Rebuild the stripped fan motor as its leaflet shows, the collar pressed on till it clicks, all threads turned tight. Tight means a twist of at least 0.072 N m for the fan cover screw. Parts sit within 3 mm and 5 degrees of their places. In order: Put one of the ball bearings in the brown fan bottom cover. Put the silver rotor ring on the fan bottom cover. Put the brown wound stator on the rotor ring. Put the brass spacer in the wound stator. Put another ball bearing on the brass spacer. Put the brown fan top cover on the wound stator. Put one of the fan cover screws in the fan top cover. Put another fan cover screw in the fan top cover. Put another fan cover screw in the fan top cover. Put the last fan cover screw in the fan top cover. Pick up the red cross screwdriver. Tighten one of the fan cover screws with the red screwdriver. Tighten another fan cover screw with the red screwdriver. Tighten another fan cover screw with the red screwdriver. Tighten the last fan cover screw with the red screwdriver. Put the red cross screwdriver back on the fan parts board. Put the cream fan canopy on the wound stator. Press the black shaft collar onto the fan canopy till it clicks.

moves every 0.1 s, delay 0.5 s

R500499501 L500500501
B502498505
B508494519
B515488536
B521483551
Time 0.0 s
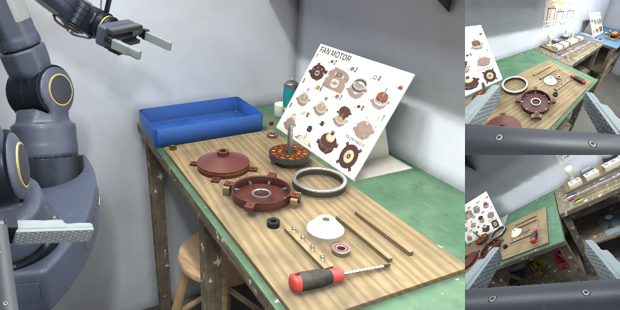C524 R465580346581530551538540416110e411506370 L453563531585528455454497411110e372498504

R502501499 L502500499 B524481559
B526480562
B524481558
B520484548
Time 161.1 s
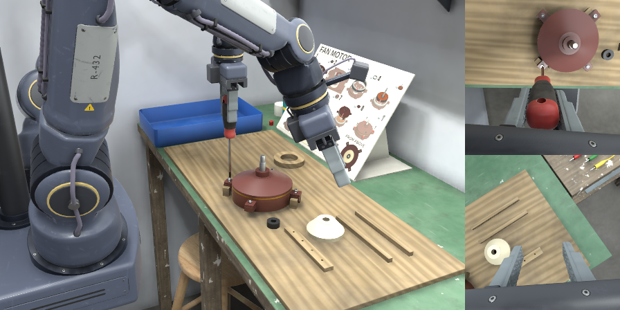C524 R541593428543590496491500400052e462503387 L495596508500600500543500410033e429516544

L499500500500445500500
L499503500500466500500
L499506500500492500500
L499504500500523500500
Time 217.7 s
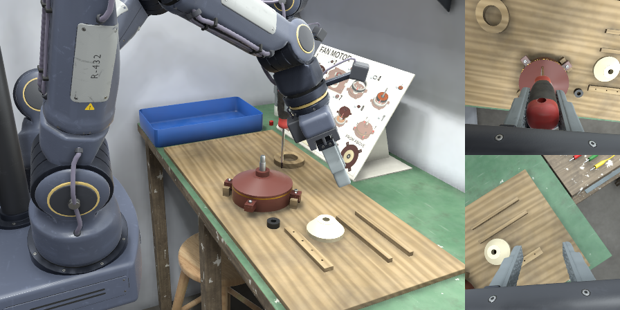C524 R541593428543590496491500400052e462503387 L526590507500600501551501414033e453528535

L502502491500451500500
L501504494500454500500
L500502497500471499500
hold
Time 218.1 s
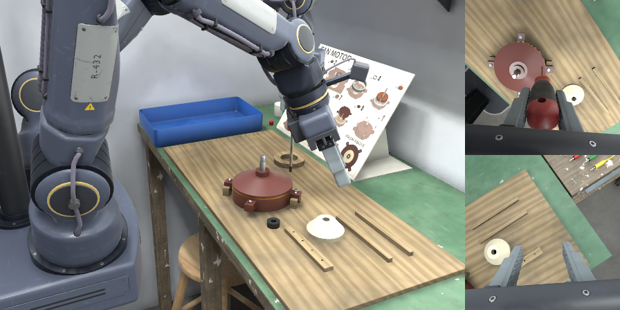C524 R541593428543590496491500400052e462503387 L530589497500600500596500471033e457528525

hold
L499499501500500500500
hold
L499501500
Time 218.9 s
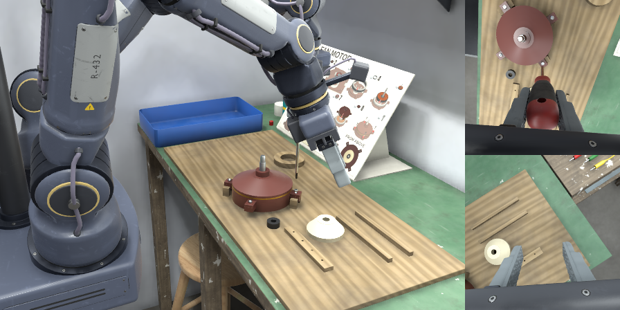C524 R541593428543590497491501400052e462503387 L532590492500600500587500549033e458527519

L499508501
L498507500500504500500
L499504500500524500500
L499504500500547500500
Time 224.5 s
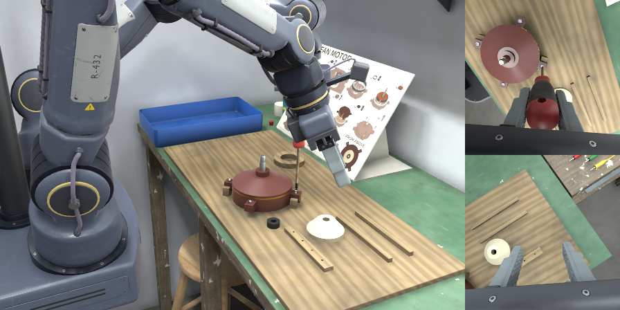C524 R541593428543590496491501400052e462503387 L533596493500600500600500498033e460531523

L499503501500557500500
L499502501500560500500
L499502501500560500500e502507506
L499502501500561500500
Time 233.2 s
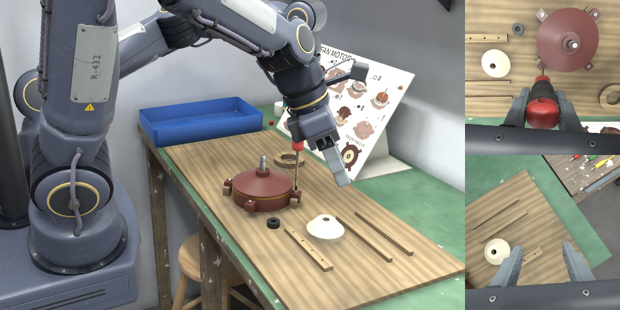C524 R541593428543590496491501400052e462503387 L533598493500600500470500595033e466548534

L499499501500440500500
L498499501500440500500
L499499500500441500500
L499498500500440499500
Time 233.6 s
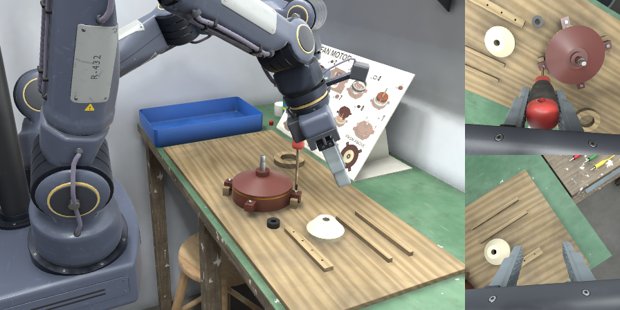C524 R541593428543590496491501400052e462503387 L532597493500600499422501563033e465545533

L499498500500440499500
L498499500500440500500
L499499500499440500500
L499499500500439500500
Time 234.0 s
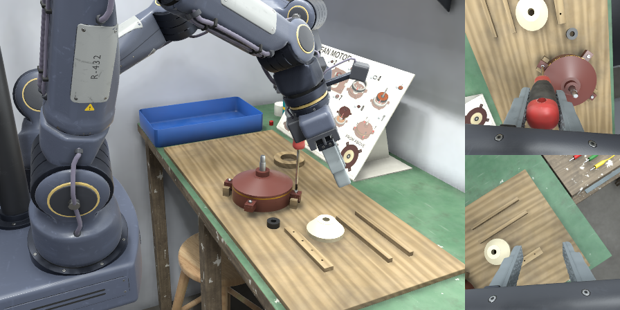C524 R541593428543590496491501400052e462503387 L532597493500600500402500479033e464542531

L498499501500440500500
L498499500500440500500
L499499500500441500500
L499499501500440500500
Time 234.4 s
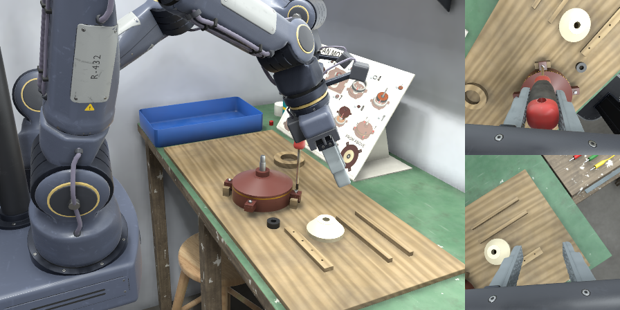C524 R541593428543590496491501400052e462503387 L533597493500600500455500411033e463539529

L499499501500440500500
L498499500500441500500
L498499500500440500500e497491490
L499499500500440500500
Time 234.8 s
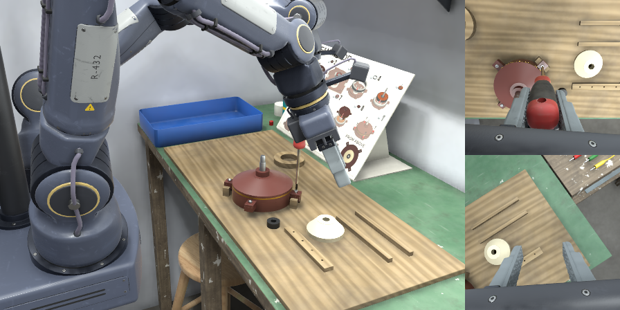C524 R541593428543590496491501400052e462503387 L532597493500600500542500409033e462536527

L499499500500444500500
L499503500500465500500
L498506501500491500500
L498504501500523500500
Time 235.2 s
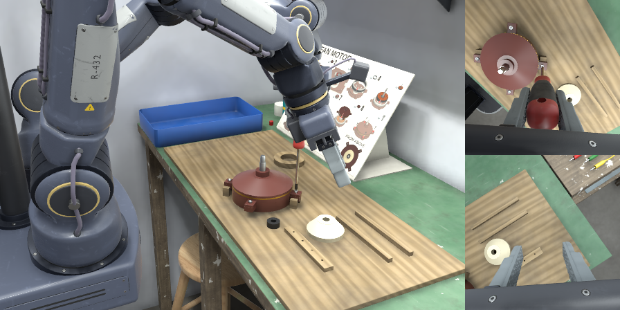C524 R541593428543590496491501400052e462503387 L533597493500600500597500476033e461533524

L499503501500548500500
L499502501500558500500
L499502501500559500500
L499502501500560500500
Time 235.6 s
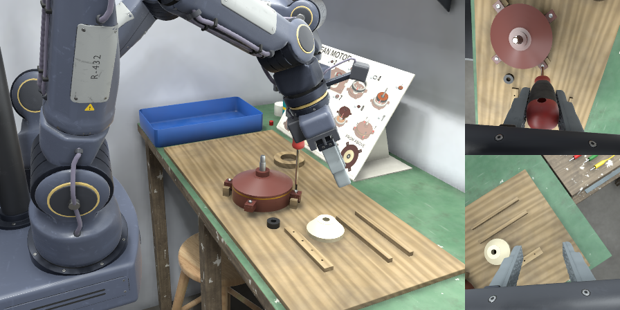C524 R541593428543590497491501400052e462503387 L533597492500600500588500548033e460530521

L499502501500561500500
L499502501500561499500
L499502501500560499500
L499502501500561499500
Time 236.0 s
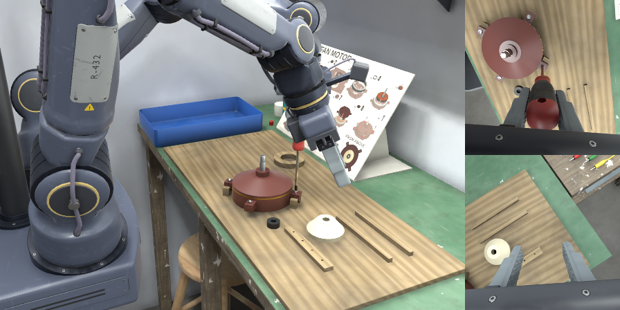C524 R541593428543590497491501400052e462503387 L533598492500600500600501494032e461532523

L500502501500560500500
L500502501500561500500
L499502501500561499500
L499502501499560499500
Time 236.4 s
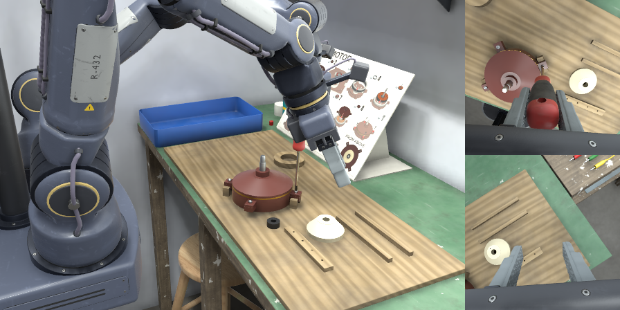C524 R541593428543590497491501400052e462503387 L532598492499600500558501419032e462535526

L500502501499560499500
L500502500500561500500
L499502500500560500500
L499502500499561499500
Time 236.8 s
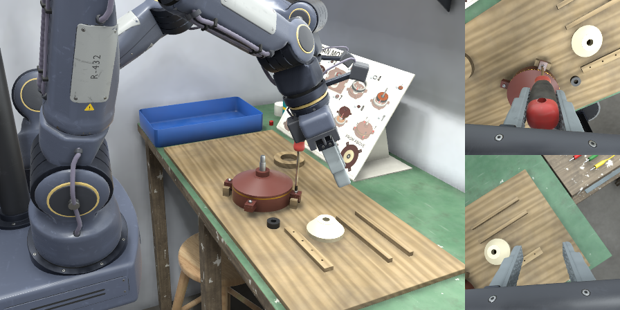C524 R541593428543590497491501400052e462503387 L532598493499600501473501404032e463539529

L499502500499560500500
L500502500499561500500
L499502500499561500500
L499502500499560500500
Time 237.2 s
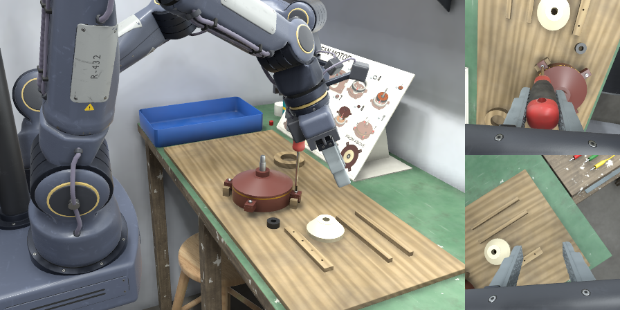C524 R541593428543590497491501400052e462503387 L532598493500600501408500461032e464542531

L499502500500556500500
L499502500500535500500
L499502500499514500500
hold
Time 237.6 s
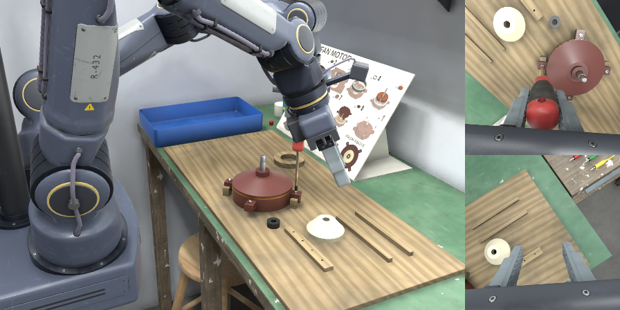C524 R541593428543590497491501400052e462503387 L532598493500600500412500548032e465545532

hold
L499498500
L499495500500497500500
L498495500500476500500
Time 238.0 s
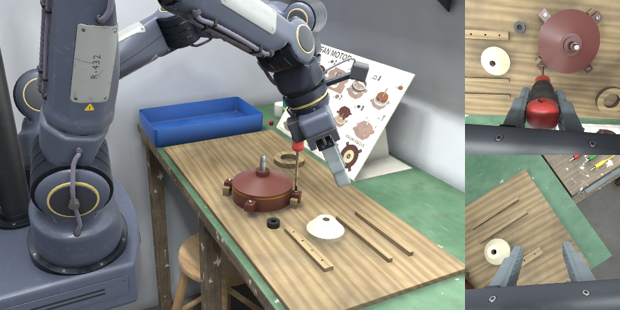C524 R541593428543590497491501400052e462503387 L533598493500600500467500594032e466548533

L498497500499453499500
L499498500499442499500
L499499501500441500500
L499499500500440500500
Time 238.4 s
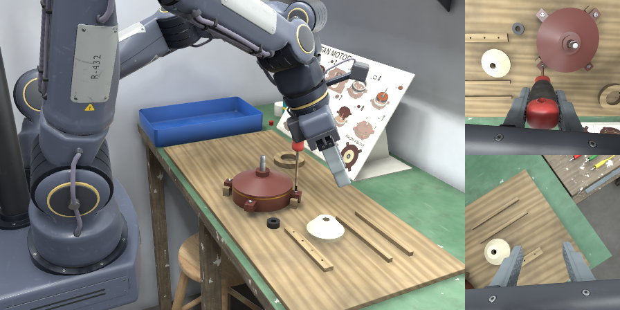C524 R541593428543590496491501400052e462503387 L533598493500600500469500595032e466548533

L499499500500441500500
L498499500499440500500
L499499500499440500500
L499498501500440500500
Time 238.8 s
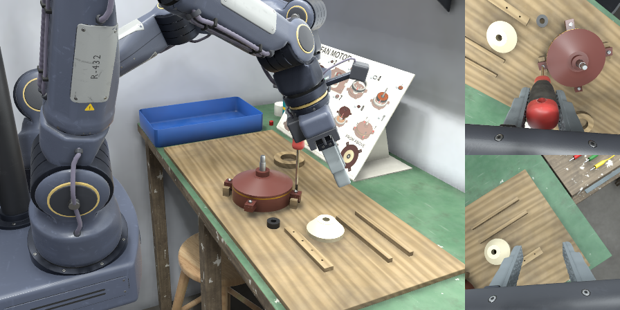C524 R541593428543590496491501400052e462503387 L533597493500600500415501553033e465545533

L498498501500441500500
L498499500500440500500
L499499500500440500500
L499499500500441500500
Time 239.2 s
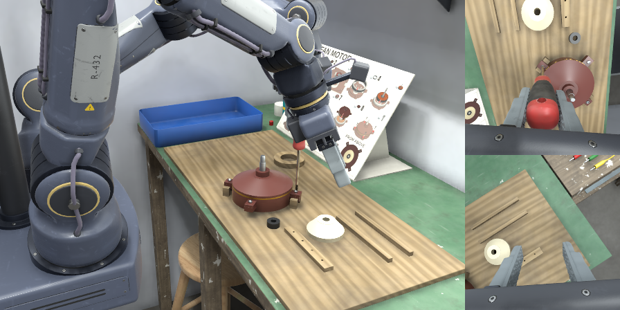C524 R541593428543590496491501400052e462503387 L533597493500600500405500468033e464542531

L499499500500440500500
L498499500500441500500
L498499501500442500500
L499499501500440500500
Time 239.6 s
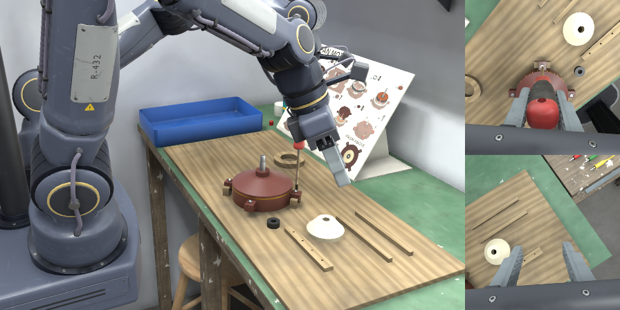C524 R541593428543590496491501400052e462503387 L532597493500600500466500406033e463539530

L499499500500441500500
L499499500500440500500
L498499500500439500500
L498499500500440500500
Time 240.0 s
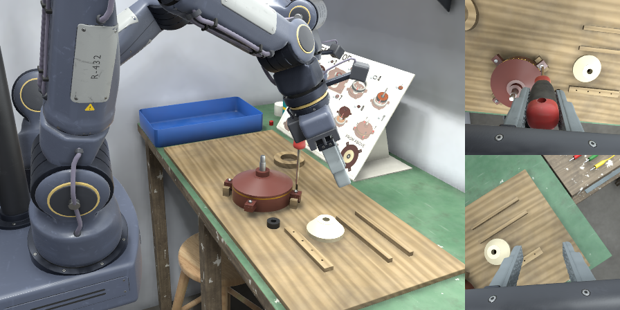C524 R541593428543590496491501400052e462503387 L532597493500600500552500415033e462536527

L498500500500444500500
L499503501500466500500
L499505501500493500500
L499504501500523500500
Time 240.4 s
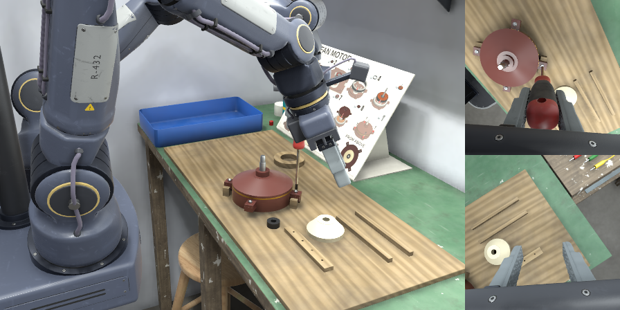C524 R541593428543590496491501400052e462503387 L533597493500600500599500487033e461532524

L499503500500547500500
L499502501500558500500
L499502501500560500500
L499502501500561500500
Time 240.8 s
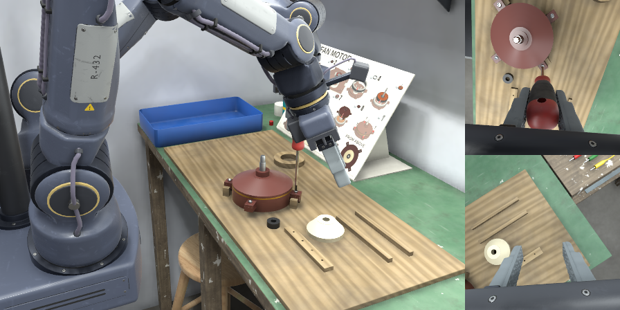C524 R541593428543590497491501400052e462503387 L532598493500600500588500548032e460530522

L499502501500561500500
L499502501500559500500
L499502501500560499500
L499502501500561499500
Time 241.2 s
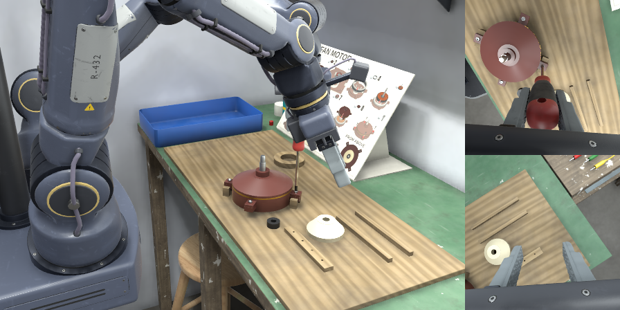C524 R541593428543590497491501400052e462503387 L532598492500600500599500484032e461532524

L499502501500560499500
L500502500500561499500
L500502501500560500500
L500502501500561500500
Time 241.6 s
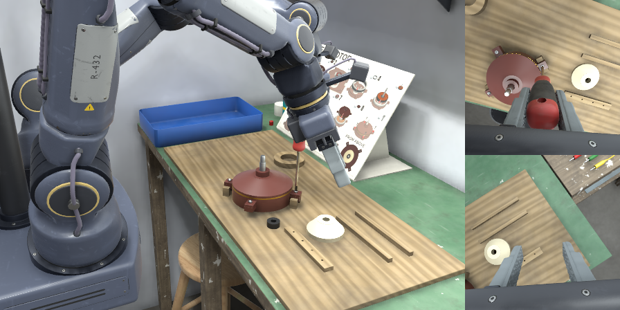C524 R541593428543590497491501400052e462503387 L532598492499600500548501412032e462536527

L499502501499562499500
L499502500499560499500
L499502500499560500500
L500502500500560500500
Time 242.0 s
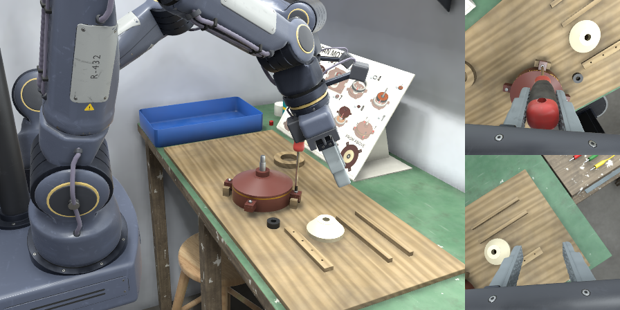C524 R541593428543590497491501400052e462503387 L532598493500600501463501407032e463539529

L499502500499561500500
L499502500499561500500
L499502500499560500500
L499502500499561500500
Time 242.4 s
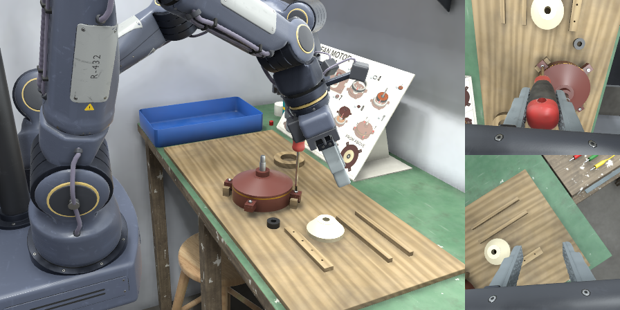C524 R541593428543590497491501400052e462503387 L532598493500600500404500471032e464542532

L499502500500556500500
L499502500500536500500
hold
L499502500499503500500
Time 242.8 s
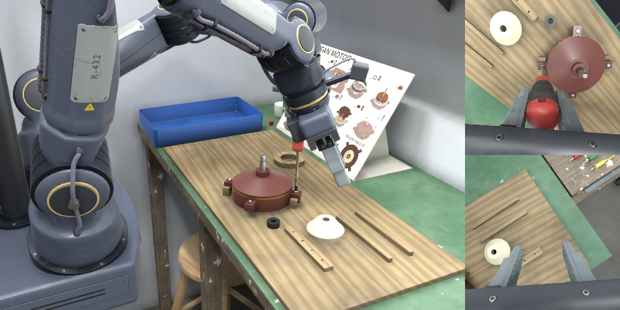C524 R541593428543590497491501400052e462503387 L532598493500600500418500557032e465546533

hold
hold
L499498500
L499495500499496500500
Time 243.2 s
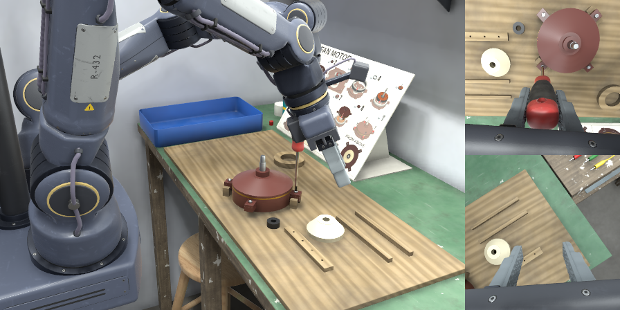C524 R541593428543590497491501400052e462503387 L533598493500600500469500595032e466548533

L499495500499475500500
L498497500500453499500
L498498500500444500500
L498498500500441500500
L499499501500441500500
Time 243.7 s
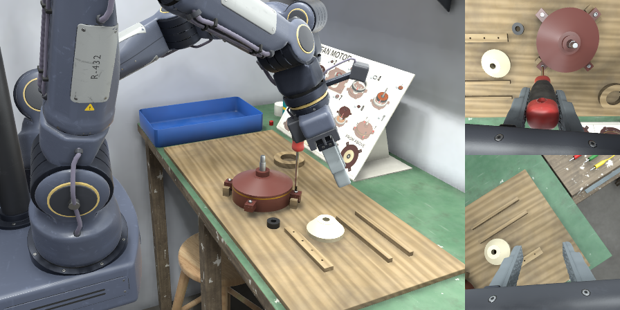C524 R541593428543590496491501400052e462503387 L533598493500600500469500595032e466548534

L499499500500441500500
L499499500500441500500
L499499501500439499500
L499499500500439499500
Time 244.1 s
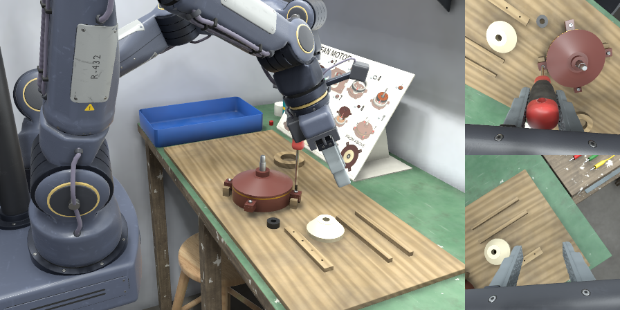C524 R541593428543590496491501400052e462503387 L532597493500600500416500554033e465546533

L498499500499440500500
L499499500499441500500
L499499501500441500500
L499498501500440500500
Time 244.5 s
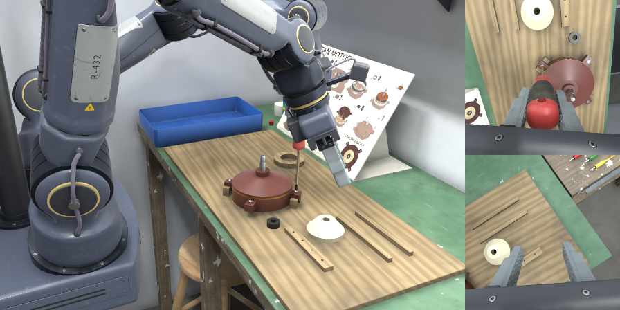C524 R541593428543590496491501400052e462503387 L533597493500600500405500468033e465543531

L498499500500440500500
L498499500500441500500
L499499500500441500500
L499499500500439500500
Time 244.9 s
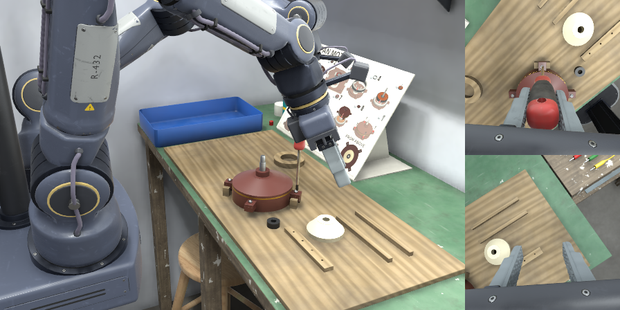C524 R541593428543590496491501400052e462503387 L533597493500600500465500406033e463539530

L499499501500440500500
L498499501500442500500
L498499500500441500500
L499499500500440500500
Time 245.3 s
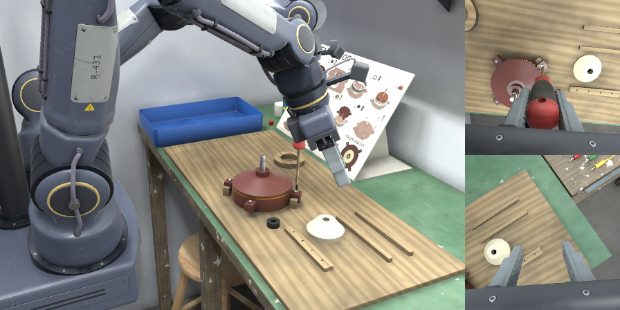C524 R541593428543590496491501400052e462503387 L532597493500600500551500414033e462536528

L499499500500445500500
L499503500500466500500
L498506500500492500500
L498504501500522500500
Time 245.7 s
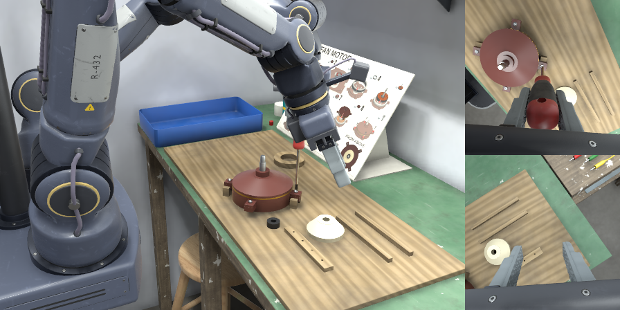C524 R541593428543590496491501400052e462503387 L532597493500600500599500487033e461533525

L499503501500544500500
L499502501500555500500
L499502501500557500500
L499502501500558500500
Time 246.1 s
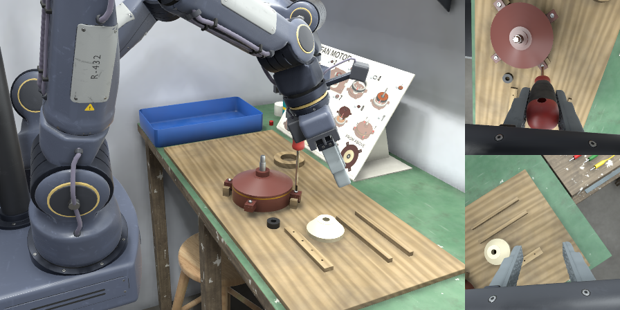C524 R541593428543590497491501400052e462503387 L533598492500600500587500549033e460530522

L499502501500558500500
L499502501500557500500
L499502501500557499500
L499502501500557499500
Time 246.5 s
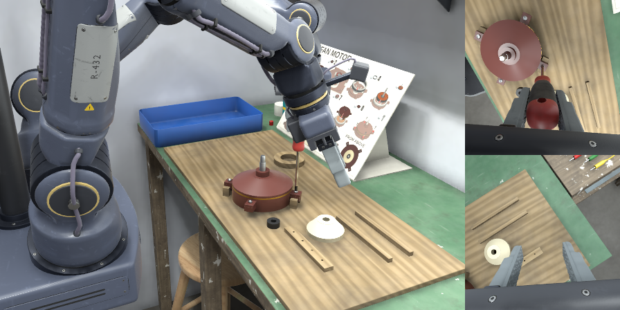C524 R541593428543590497491501400052e462503387 L532598492500600500599500487032e461532524

L500502501500557500500
L500502501500557500500
L499502501499557499500
L499502501499559499500
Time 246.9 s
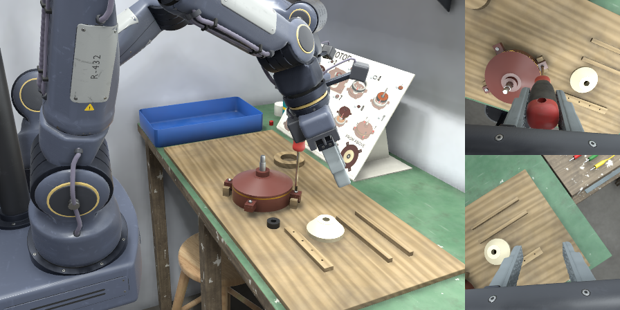C524 R541593428543590497491501400052e462503387 L532598492499600501555501417032e462536527

L500502500500554499500
L500502500500535499500
L500502500499514499500
hold
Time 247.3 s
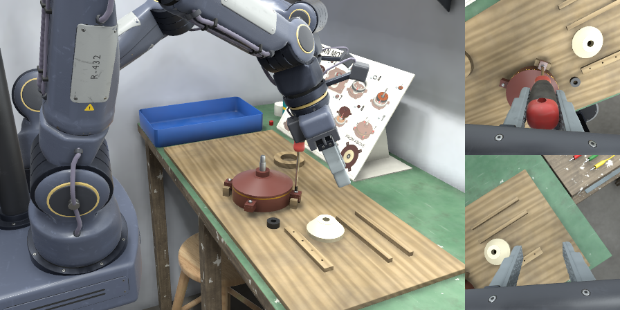C524 R541593428543590497491501400052e462503387 L532598493499600501475500403032e464539529

hold
L499496500
L499491499
L496487494498500495500
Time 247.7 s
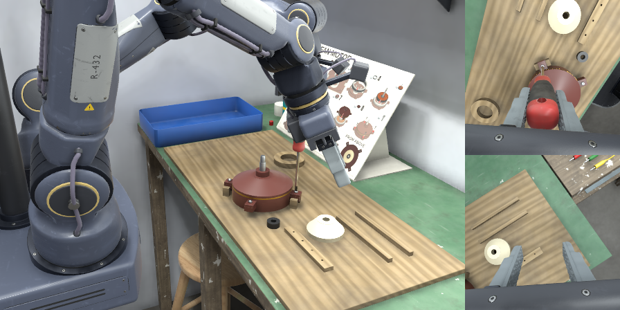C524 R541593428543590497491501400052e462503387 L532598493500600501425500434032e464542531

L493484488497497491500
L492483483494494487500
L490486482493492487500
L489492482492492487500e478482514
L488494480491491486500e477481513
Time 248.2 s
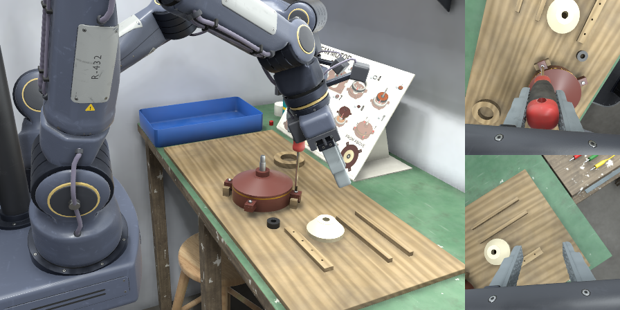C524 R541593428543590496491500400052e462503387 L532598493499600500424500435032e464542531

L488495479491490485500e478483511
L488496478490490484500e480485508
L489499477489491484500
R498499502500501501500 L489501476489491485500
